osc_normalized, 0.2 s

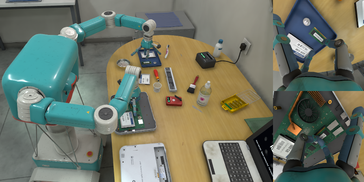R 471 -25 778, 0 1 -100, 98 22 0, 0, tips 0 -5 118, 93 0 111, 0 5 119, -92 0 112. L 534 389 807, -3 -3 -100, 22 -98 2, 36, tips 0 25 123, 97 0 108, 0 -24 123, -96 0 109. Base. Camera 516 -858 1674, -2 72 -69, 100 6 3

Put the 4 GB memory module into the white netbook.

[0.003, 0.004, 0.070, 0.000, 0.000, 0.000, 1.00, 0.000, 0.028, -0.019, -0.017, 0.000, 0.013, 0.000, -0.040, -0.032, 0.016, 0.000, 0.013, 0.000, 0.000, 0.000, 0.000, 0.000, 0.000, 0.42, 0.000, 0.000, 0.000, 0.000, 0.000, 0.000, 0.000, 0.000, 0.000, 0.000, 0.000, 0.000, 0.000, 0.000, 0.000]
